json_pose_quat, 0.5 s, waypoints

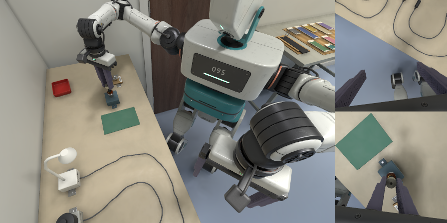R 293 -433 104, 1 0 -100, 9 -100 0, 24. L 485 152 215, 0 0 -100, 0 -100 0, 128. Base. Camera 658 76 654, -54 -29 -79, -51 86 4
{"right": {"position": [0.293, -0.433, 0.104], "rotation": [0.002, -0.999, -0.047, -0.003], "gripper": 0.024}, "left": {"position": [0.485, 0.152, 0.215], "rotation": [0.000, -1.000, 0.000, 0.000], "gripper": 0.128}, "base": [0.000, 0.000, 0.000]}

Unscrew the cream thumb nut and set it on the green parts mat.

{"right": {"position": [0.293, -0.433, 0.108], "rotation": [0.002, -0.996, -0.094, -0.003], "gripper": 0.000}, "left": {"position": [0.485, 0.151, 0.215]}}
